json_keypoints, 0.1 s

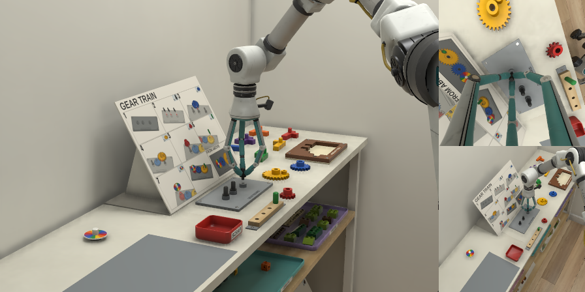R 326 -712 53, 0 0 -100, -1 100 0, 7, tips 0 -10 199, 8 5 199, -9 6 200. Base. Camera 521 1067 611, -7 -96 -26, -100 7 0
{"arm": {"points": [325.6, -711.8, 173.1, 326.3, -725.7, 53.2, 326.1, -698.5, 53.1], "thumb": [0.0, -10.3, 199.3], "index": [8.0, 4.6, 199.4], "middle": [-8.8, 5.5, 199.5]}, "base": [0.0, 0.0, 0.000]}

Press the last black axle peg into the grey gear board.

{"arm": {"points": [325.0, -711.4, 171.3, 326.1, -721.6, 51.4, 326.0, -701.6, 51.3], "thumb": [0.0, -1.9, 196.5], "index": [-3.1, -1.8, 194.6], "middle": [2.2, -1.0, 194.7]}}
